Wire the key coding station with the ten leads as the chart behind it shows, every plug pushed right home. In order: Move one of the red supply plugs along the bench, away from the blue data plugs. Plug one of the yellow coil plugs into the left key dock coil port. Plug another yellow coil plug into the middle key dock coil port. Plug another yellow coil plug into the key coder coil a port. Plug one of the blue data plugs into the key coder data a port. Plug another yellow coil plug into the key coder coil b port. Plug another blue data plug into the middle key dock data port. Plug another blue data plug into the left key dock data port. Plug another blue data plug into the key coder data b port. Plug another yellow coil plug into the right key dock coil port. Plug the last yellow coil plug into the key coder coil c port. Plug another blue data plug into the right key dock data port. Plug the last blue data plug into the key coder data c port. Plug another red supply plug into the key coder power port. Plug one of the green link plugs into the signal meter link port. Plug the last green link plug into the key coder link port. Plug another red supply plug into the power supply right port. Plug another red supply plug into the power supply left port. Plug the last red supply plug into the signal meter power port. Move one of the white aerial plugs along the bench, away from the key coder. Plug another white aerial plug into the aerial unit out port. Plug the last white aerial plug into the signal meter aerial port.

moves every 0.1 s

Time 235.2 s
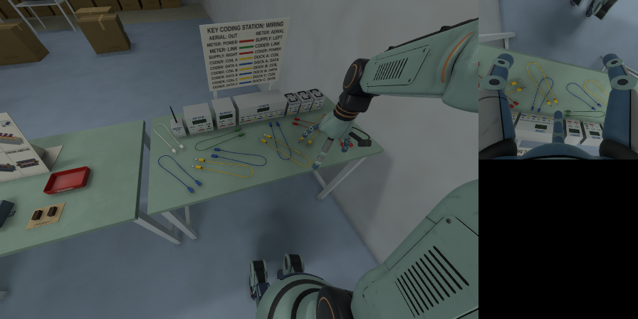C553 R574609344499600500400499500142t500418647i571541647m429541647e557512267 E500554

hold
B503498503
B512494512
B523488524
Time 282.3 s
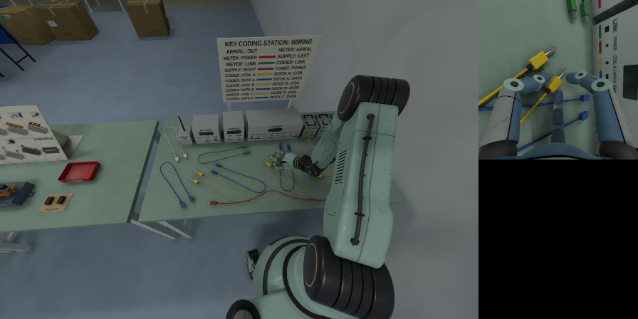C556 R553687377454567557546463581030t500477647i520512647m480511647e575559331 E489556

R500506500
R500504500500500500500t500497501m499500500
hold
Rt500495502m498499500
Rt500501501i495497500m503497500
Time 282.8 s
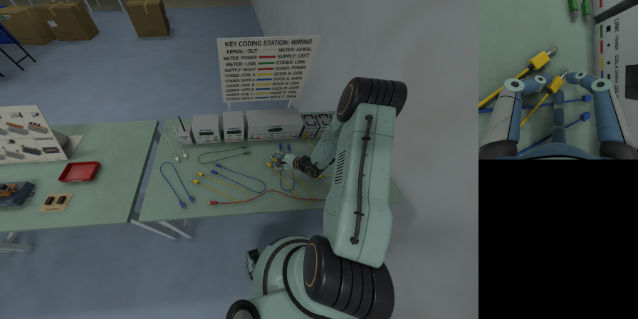C556 R553688377453567558547463580027t500480645i520512647m482512646e576560332 E489556

Rt500502501i491495500
Rt500502501i495497500m503497500
R500503501t500502501i495497499m503497500
Rt500498501i499499499m499499500
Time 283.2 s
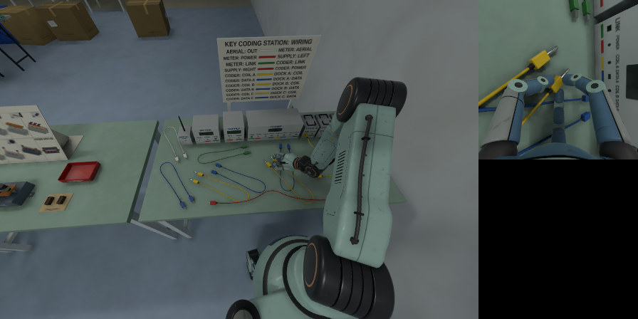C556 R553688377453567558547463581017t500485646i514508647m485510646e576560332 E489556

Rt500504499i491495496m507494497
Rt500510495i484491491m514490491
Rt500514493i481489488m519487488
Ri486492491m518487488
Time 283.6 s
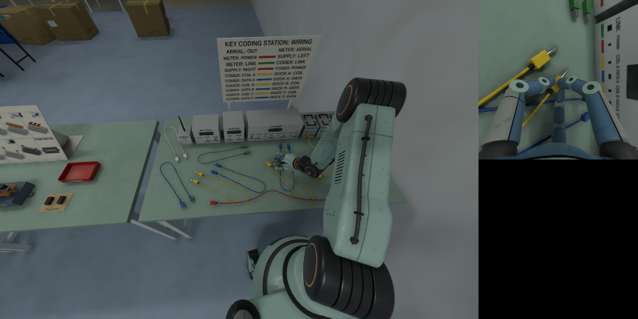C556 R553688377453567558547463580008t500486645i506503643m488510646e576560332 E489556

hold
R500502500
hold
hold
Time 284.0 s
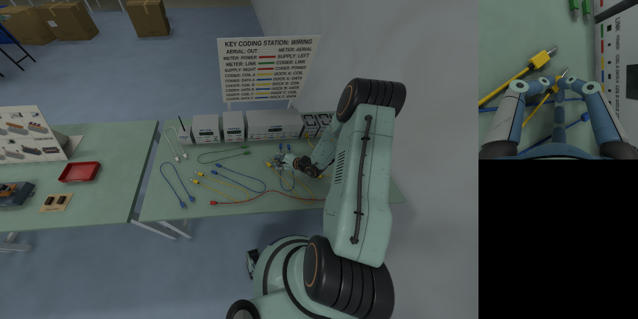C556 R553688377453567558547463580008t500487645i506503643m488510646e576560332 E489556

R500499500
R500496500
R500494500
R499492500t500511495i492496495m515488491
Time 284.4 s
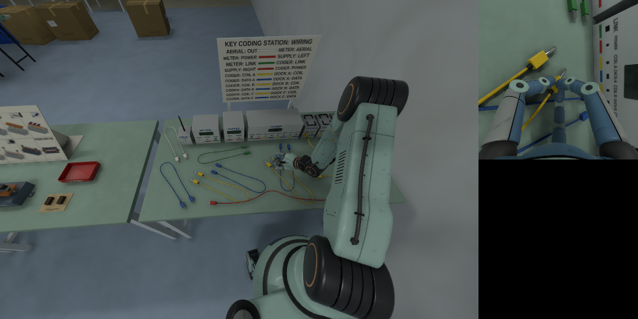C556 R553687377453567558547463580006t500486645i503502642m488510646e576559331 E489556

Rt500508496i496498498m512490493
R500498500t500509496
hold
Rm512489492
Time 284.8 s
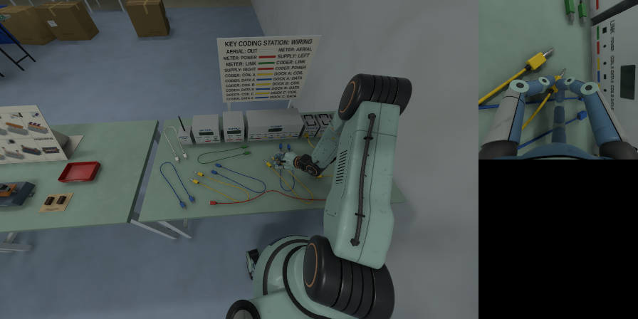C556 R553685377453567558546463581006t500486645i503502642m488510646e575557331 E489556

R501498500
R507488499500501500500
R515477500500502500500
R529472505501506500500
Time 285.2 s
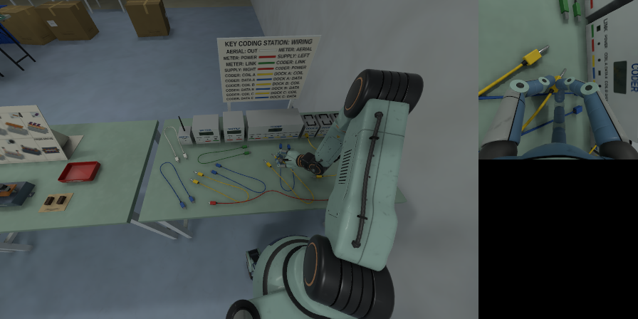C556 R556680377454567558548463580006t500486645i503502642m488510646e577553328 E489556

R543472511501510501500
R550477516501511501500
R553483519501513501500
R554488520502515501500i497498498m512488492
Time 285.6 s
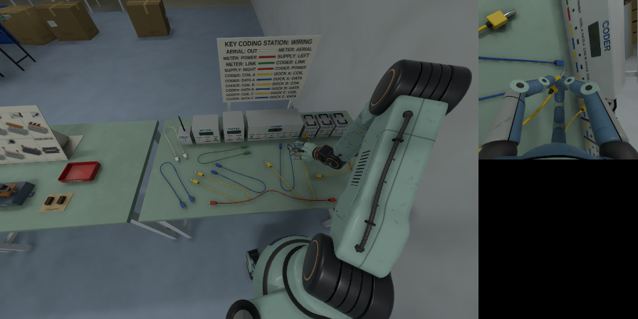C556 R577670383464566566561463570006t500486645i503502642m488510646e584546321 E489556

R554493520502515500500t500510494m513488491
R554498520502516500500t500512494i495497497m515487490
R555502520502516500500t499514493i493496495m517486488
R554506520502515500500t499514492i492495494m517485487
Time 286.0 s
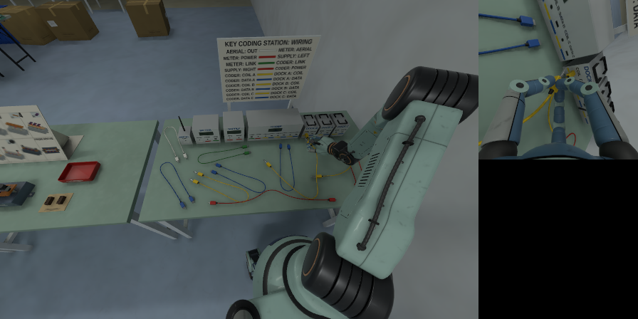C556 R602669392479563575575462553006t500486645i503502642m488510646e592549319 E489556

R554510521502515500500
R552516523502514500500t499514492i492495495
R546520524502512500500
R531521520502509499500
